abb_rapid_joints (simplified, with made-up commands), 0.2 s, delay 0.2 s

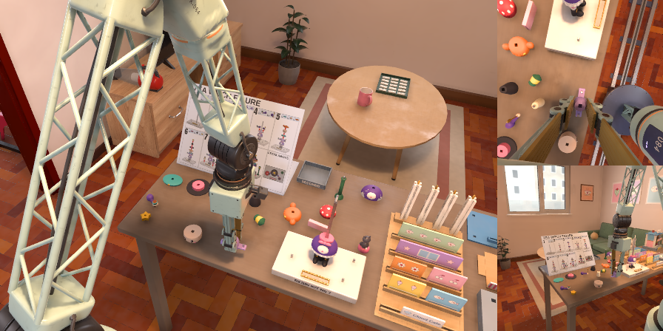R joints 17 24 139 0 16 68, 497 -140 78, 1 0 -100, -100 -9 -1, 32. Torso joints 13. Camera -125 -415 956, 70 27 -66, 38 -92 3
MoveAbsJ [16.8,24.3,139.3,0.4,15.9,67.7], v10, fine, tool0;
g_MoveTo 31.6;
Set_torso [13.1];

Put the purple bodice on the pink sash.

MoveAbsJ [21.6,17.7,131.9,0.1,30.4,64.6], v300, fine, tool0;
g_MoveTo 26.5;
